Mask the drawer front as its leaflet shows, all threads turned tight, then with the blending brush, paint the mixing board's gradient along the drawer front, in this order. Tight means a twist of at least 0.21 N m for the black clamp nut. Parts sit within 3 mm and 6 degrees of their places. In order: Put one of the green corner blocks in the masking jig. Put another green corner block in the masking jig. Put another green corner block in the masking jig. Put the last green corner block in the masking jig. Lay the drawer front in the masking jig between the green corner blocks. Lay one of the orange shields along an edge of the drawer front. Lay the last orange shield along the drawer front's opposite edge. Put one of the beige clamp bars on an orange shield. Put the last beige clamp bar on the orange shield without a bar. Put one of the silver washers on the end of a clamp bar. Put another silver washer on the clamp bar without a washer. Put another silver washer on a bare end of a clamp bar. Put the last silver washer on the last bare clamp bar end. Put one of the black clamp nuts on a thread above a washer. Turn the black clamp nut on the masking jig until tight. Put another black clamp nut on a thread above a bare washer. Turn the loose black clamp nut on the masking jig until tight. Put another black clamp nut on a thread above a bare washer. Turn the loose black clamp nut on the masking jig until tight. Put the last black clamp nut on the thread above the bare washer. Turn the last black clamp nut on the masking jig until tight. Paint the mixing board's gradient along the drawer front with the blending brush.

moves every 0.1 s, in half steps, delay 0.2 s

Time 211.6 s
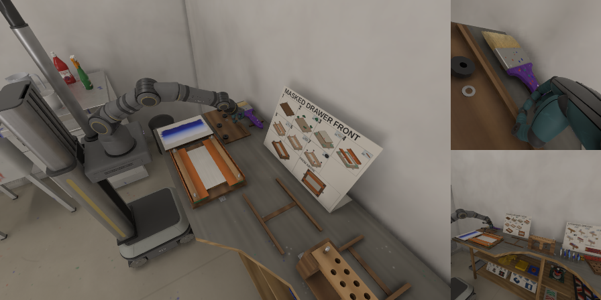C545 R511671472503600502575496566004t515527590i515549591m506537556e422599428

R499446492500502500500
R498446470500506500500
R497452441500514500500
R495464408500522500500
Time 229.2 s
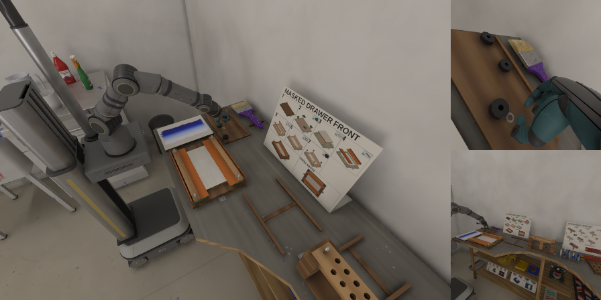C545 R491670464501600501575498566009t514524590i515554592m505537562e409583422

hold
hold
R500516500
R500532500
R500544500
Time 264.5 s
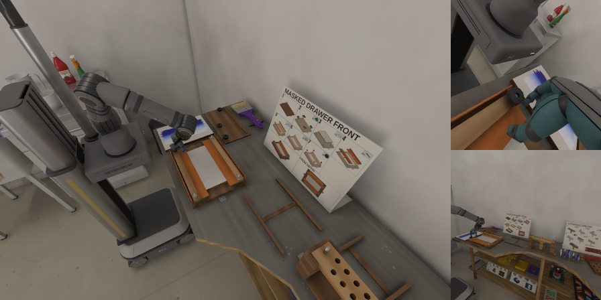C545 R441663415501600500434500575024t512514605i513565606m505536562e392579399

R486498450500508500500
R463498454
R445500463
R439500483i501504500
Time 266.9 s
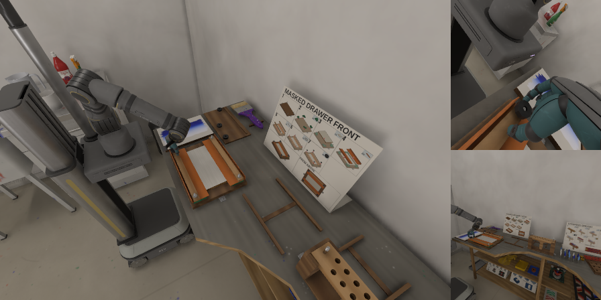C545 R437662413500600500438500579028t513514605i514572605m505536562e389577401

R490500456i500496500
R464500455
R447500464
R439500483i501503501
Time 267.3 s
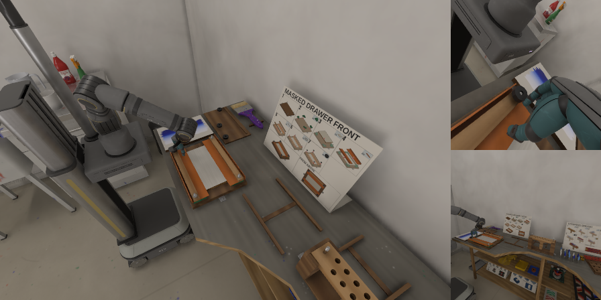C545 R442663411500600500439500579024t512514605i511565605m505536562e392580397

R453500510i501506501
R484500536i500506501
R513500547
R539500547
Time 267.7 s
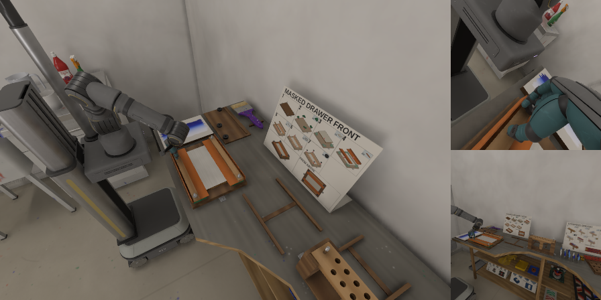C545 R435663406500600500439500579023t512514605i513562605m505536562e387577399

R553500543i498503500
R535500539
R500500528i498493499
R460500501
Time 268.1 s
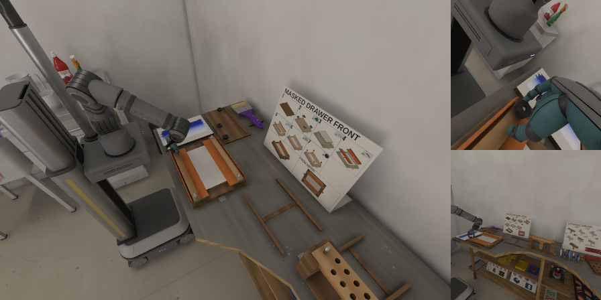C545 R437662413500600500438500579027t513514605i514572606m505536562e389577400

R445500476
R468500466i500499500
R506500477
R542500499
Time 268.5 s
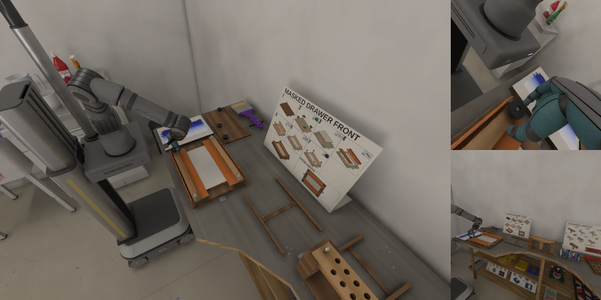C545 R435663415500600500439500579024t512514605i512565605m505536562e387575401

R557500518
R540500530500492500500i500496500
R509500530500484500500i500492500
R478500518500468500500i500492500
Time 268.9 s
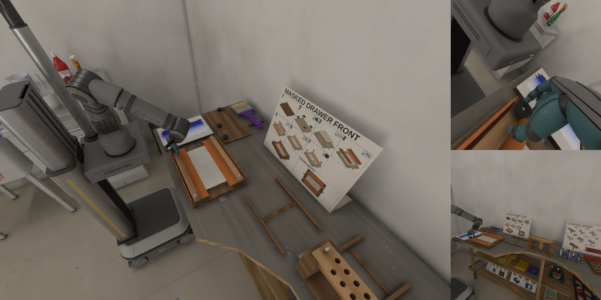C545 R437663413500600500439500579028t512514605i513571605m505536562e389577400

R462500502500454500500i500498500
R468500495500450500500
R482502493500454500500i500501500
R493506496500468500500i500501500
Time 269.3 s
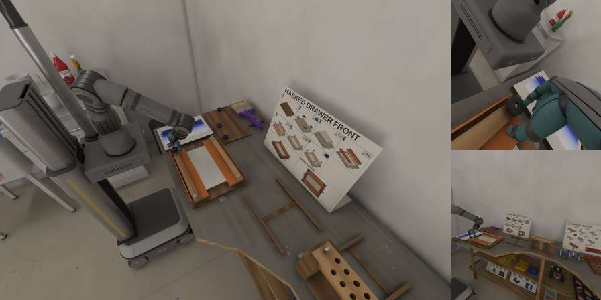C545 R436663416500600500429500571023t512514605i513563605m505536562e390577401

hold
R500506500
hold
hold
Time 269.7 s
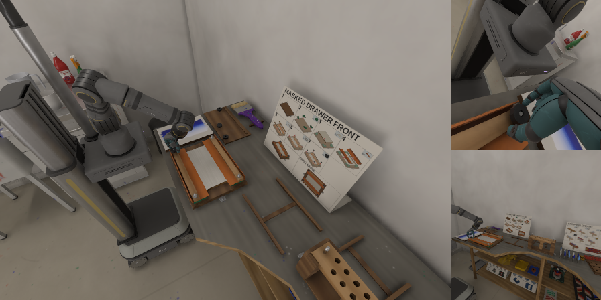C545 R434663415500600500417500555024t512514605i513564605m505536562e391577401

hold
hold
Rt500506500i500494500
Rt500511500i500489500
Rt501508499i501492499
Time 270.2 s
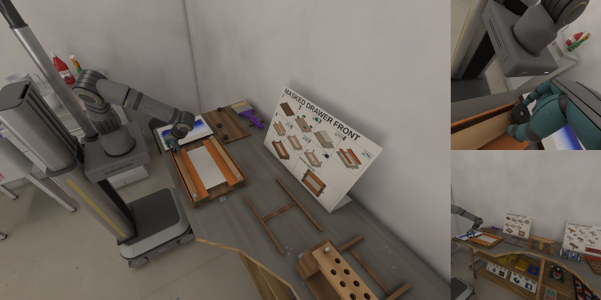C545 R434664415500600500416500554024t512514605i513564605m505536562e391577401

Rt500501500i500499500
Rt501508498i501490498
Rt502521494i503478493m500500498
Rt504532487i505468486m500500497
Rt504532487i505468485
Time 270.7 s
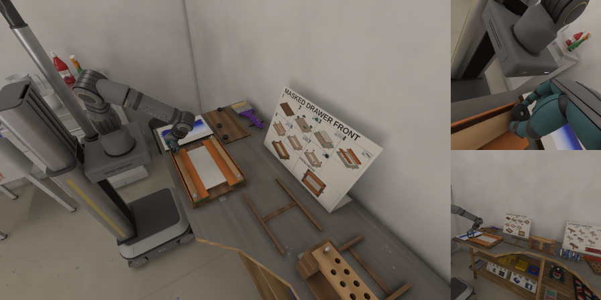C545 R434664415500600500416500554015t513520604i513559606m505536562e391577401

Rt505532486i505468485m501500497
hold
Rm500500497
hold
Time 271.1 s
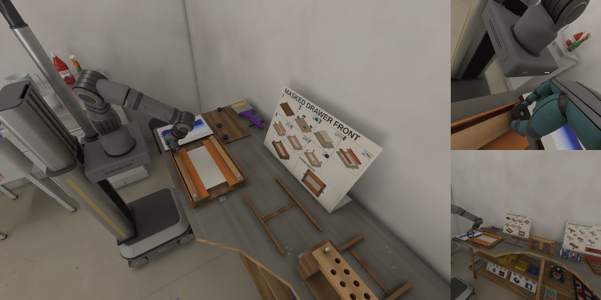C545 R434664415500600500416500554012t512522604i513557605m505536559e391577401

hold
Rm500500497
hold
hold
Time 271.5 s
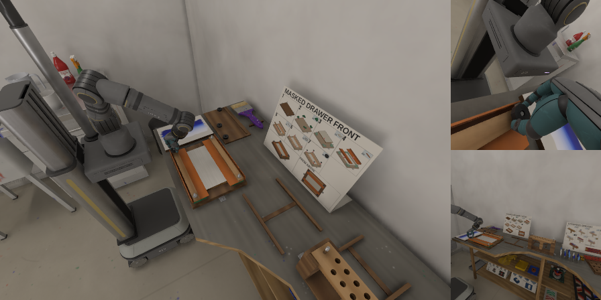C545 R434664415500600500416500554012t512523604i513557605m505536556e391577401

R502500501500506500500
R500500500500518500500t505530487m500501499
R500500500500528500500
R500498500500536500500
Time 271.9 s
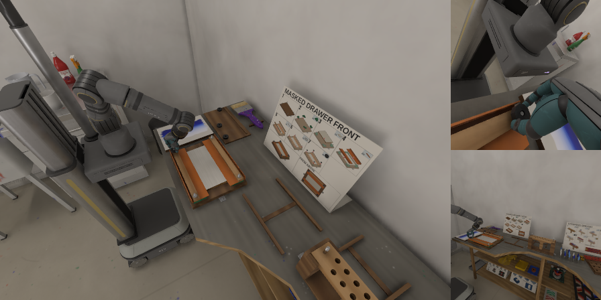C545 R434664415500600500416500555012t512523604i512557605m505536554e391577401

R500498500500540500500
R500498500500540500500
R500500500500540500500i506469486
R500500500500540500500
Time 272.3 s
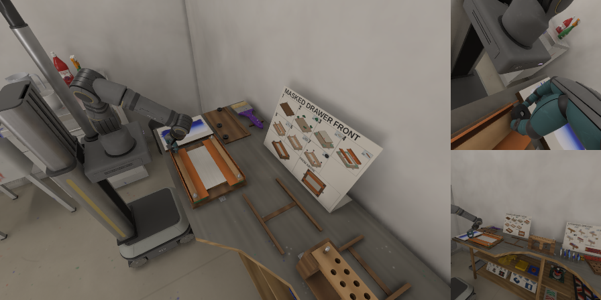C545 R434664415500600500427500569012t512522604i512557605m505537553e389576401

R500500500500540500500
R502498501500542500500
R502498501500542500500
R502498501500540500500
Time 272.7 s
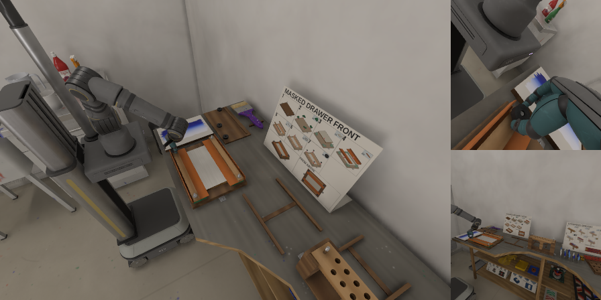C545 R434664415500600500443500582012t512522604i512557605m505537553e387575402

R502500501500540500500
R500500500500540500500
R502500501500534500500
R500498500500524500500
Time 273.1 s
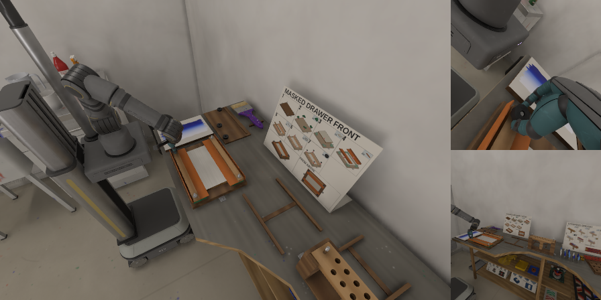C545 R434664415500600500461500592012t512522604i513557605m505537553e384573403

hold
hold
R503500500
hold
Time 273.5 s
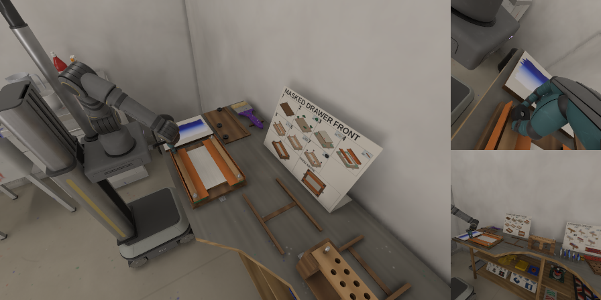C545 R434664415500600500473500596012t510522604i513557605m505537553e382572405

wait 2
R503498500500514500500
R503498500500526500500
R503498500500536500500
R502498501500540500500
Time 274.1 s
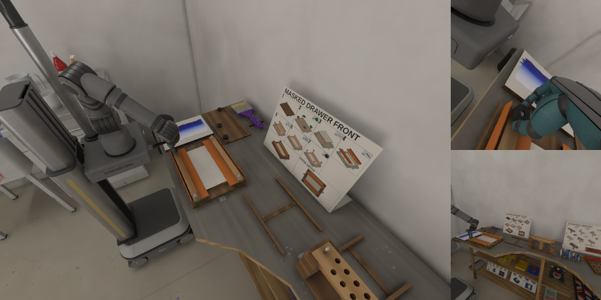C545 R434664415500600500474500597012t510522604i513557605m505537553e382572405

R503500500500542500500t508530487i505470486
R503500500500542500500
R503500500500532500500
Rt509531486i505469486
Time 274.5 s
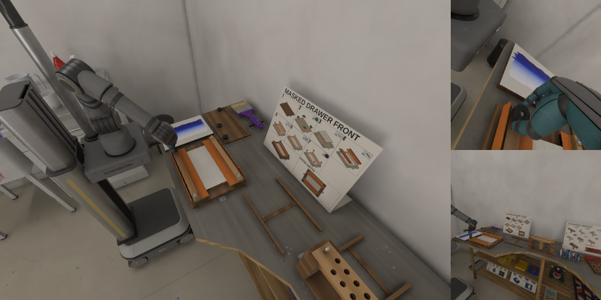C545 R434664415500600500492500600012t510522604i513557605m505537553e379570407

hold
hold
hold
R503498500500490500500t507525491i504476491e500504487
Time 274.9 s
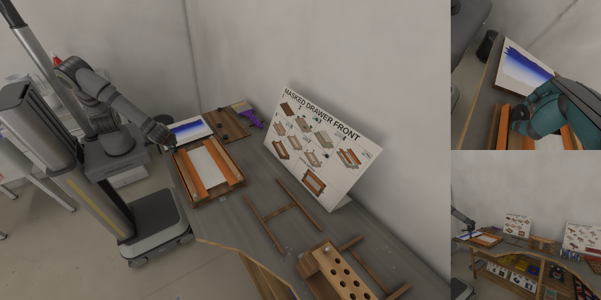C545 R434664415500600500505500600012t511522604i513557605m505537553e378569409

R504498501500478500500t502509498i501491498
R504498501500468500500t500499500i500501500
R502498501500462500500t499499500i499501500
R503500500500460500500t499498500i500502500
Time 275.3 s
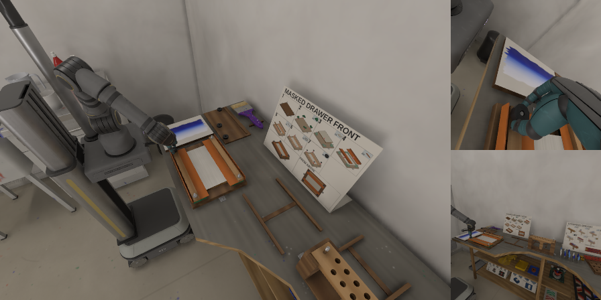C545 R434664415500600500502500600013t512522604i514557605m505537553e378569408

R502500501500456500500t499498500i500502500
R503500500500444500500t500494500i500505500m500500501
R500500500500428500500i500505500m500499505
R500500500500416500500t501496500i500503500m500498506
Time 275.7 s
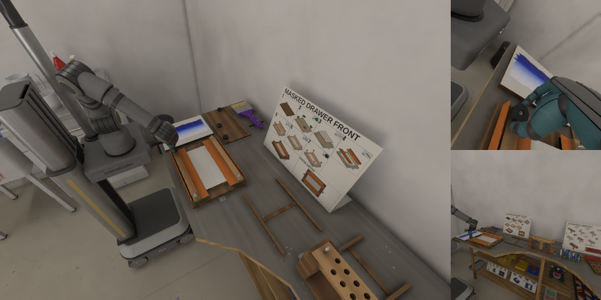C545 R434664415500600500482500598017t512519604i513560606m505537553e380571405

R500500500499410502500m500499506
R502500501499406502500m500500505
R502500501499410502500
R502500501500432500500
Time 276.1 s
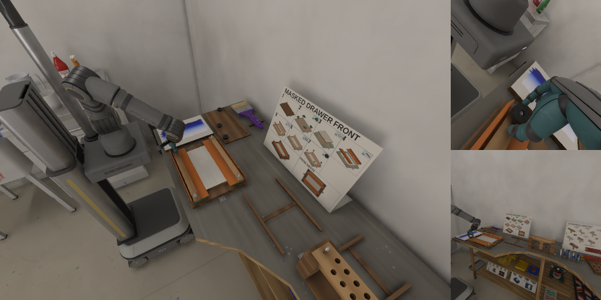C545 R434664415500600500446500584023t512515604i513564606m505536559e386575401

hold
hold
hold
hold
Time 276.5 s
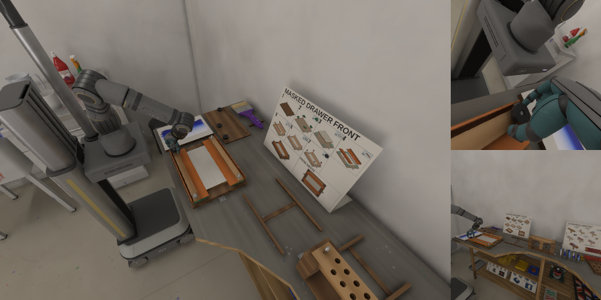C545 R434664415500600500418500557023t512514604i513564606m505536562e391577401

hold
Rt501506500i500494500m500500501
Rt501511500i500489500
Rt501508499i501492499m500501500
Rt500501500i500497500
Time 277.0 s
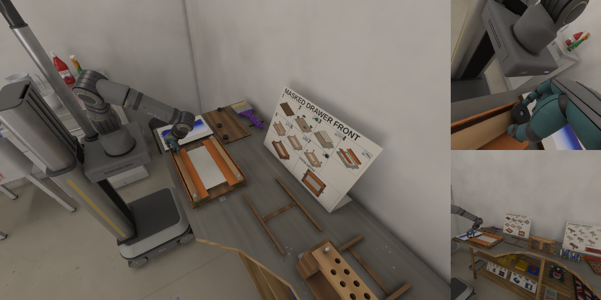C545 R434664415500600500416500554022t512515604i513563606m505536562e391577401

Rt500507498i501489497m500500499
Rt502520494i503477492m500500498
Rt503531487i505468485m500500497
Rt504531487i506468485m500500497
Rm500500497
Rm500500497
R503498500500512500500i506468485
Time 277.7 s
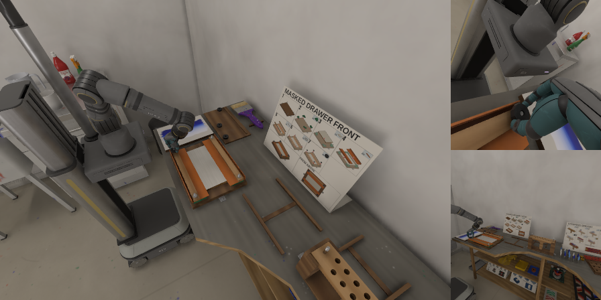C545 R434664415500600500416500555012t513522604i513556605m505537559e391577401

R501498498500524500500m500500497
R501498498500536500500
R501498498500540500500
R501498498498542499500i505469485m500500498
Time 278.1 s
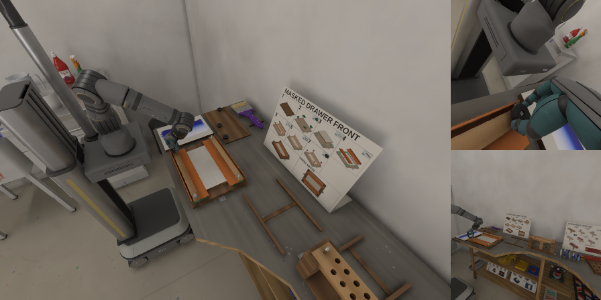C545 R434664415500600500420500559012t512523604i513556605m505537556e391577401

R502498501498542499500t507529488i505470486
R502498501500544500500
R503498503500544500500t509527489i504471487m500501499
R504498501500544500500t511527490i505472488
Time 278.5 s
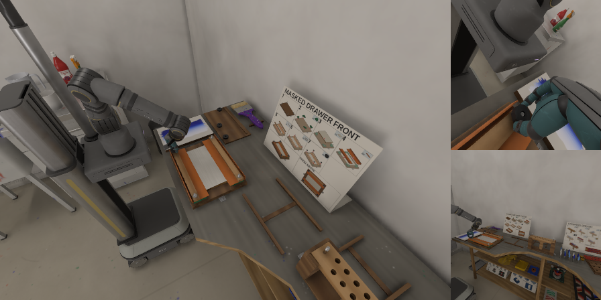C545 R434664415500600500434500575011t508523604i513556605m505537553e388576401

R504498501500544500500t511526490i504473488
R504498501500544500500t512525491i504473489
R504498501500542500500i504474490
R504498501500532500500i503474489
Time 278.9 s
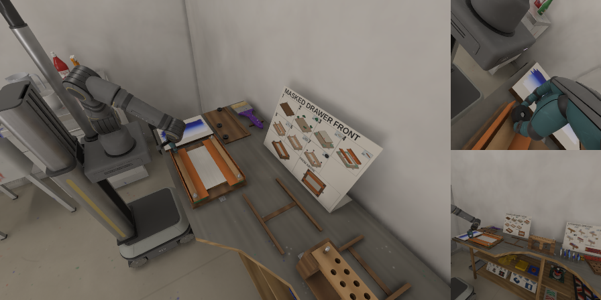C545 R434664415500600500452500588012t507523604i514556605m505538553e385574402

Rt513525491i505475490
Rt513524492i504476491
Rt513524491
Ri504477491
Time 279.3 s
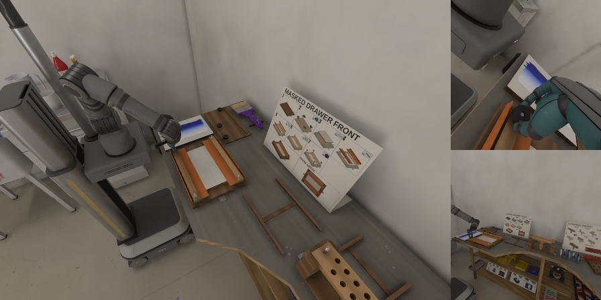C545 R433664415499600500465500594013t508522604i512556605m505538553e383573404

Rt512525490i501474489
R498500499500504500500t512531486i502469484
R501500498498514499500
R501498498498524499500i505470486
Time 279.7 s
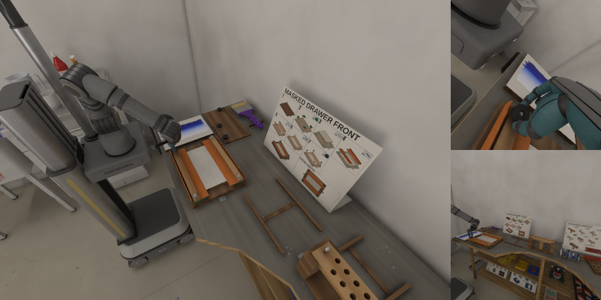C545 R434664415499600500466500594013t509522604i514556605m505538553e383573404

R503498500498534499500t514531487i505471487
R504498498501538498500
R504498498501542498500t515529488i504473489
R504498498501542498500t516528489i504475490
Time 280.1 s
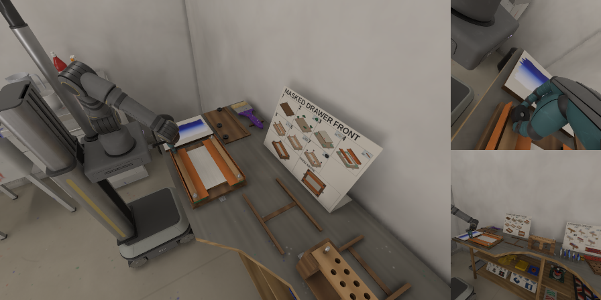C545 R434664415500600500476500597013t508522604i513556605m505538553e382572405

R504498498500542500500t516527489i503476490
R504500498500540500500t517526490i503476491
R501500498500532500500t516525490i501476490
Rt515529487i496469483
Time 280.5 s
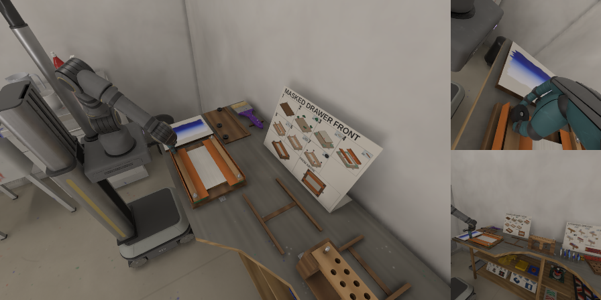C545 R434664415500600500496500600012t509523604i520555606m505538553e379570407

Rt514531485i494467480
Rt517532485i499466482
Rt520533484i503469484
Rt520532485i503471486
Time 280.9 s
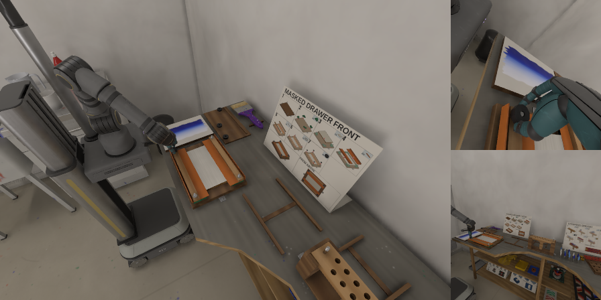C545 R434664415500600500506500600012t507522604i516555605m505538553e378569409

R503500500500500500500t519531486i503473487
R503500500
hold
hold
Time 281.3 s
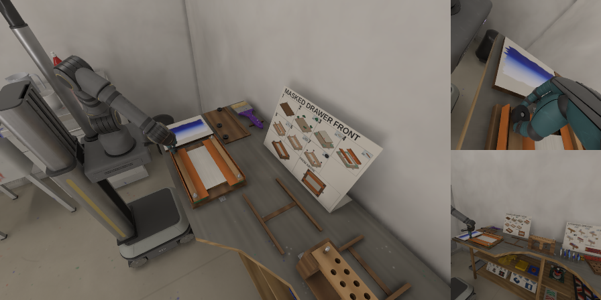C545 R434664415500600500505500600012t507522604i514556605m505538553e378569409

R502500501500500500500
hold
hold
hold
R501500498500502500500t516530488i503473489
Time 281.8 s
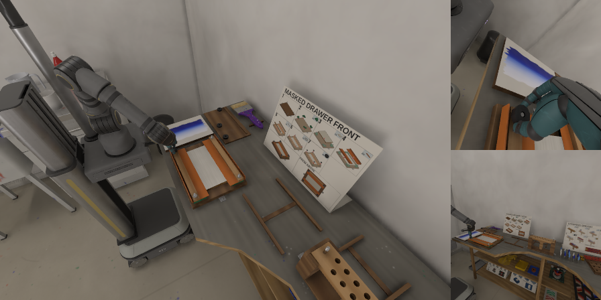C545 R434664415500600500504500600013t508522604i514555605m505538553e378569409

R504498498500496500500t510515496i501487496
R504498498500484500500t500499500i499500500
R504498498500474500500i499501500
R504498498500466500500t500498500i499501500
R504498498500462500500t501498500i500501500
